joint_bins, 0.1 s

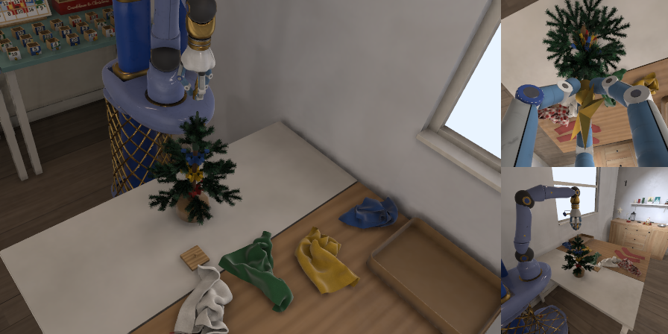R joints 33 8 14 82 -2 91 -58, 434 -146 499, -2 0 -100, 78 63 -1, 15, tips 0 -14 146, 13 8 146, -15 9 146. Torso joints 575. Base. Camera 1257 -789 1211, -48 55 -68, 66 74 13

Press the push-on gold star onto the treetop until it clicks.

128 129 128 127 128 128 128 0 128 128 128 128 128 128 128 128 128 128 128 128 128
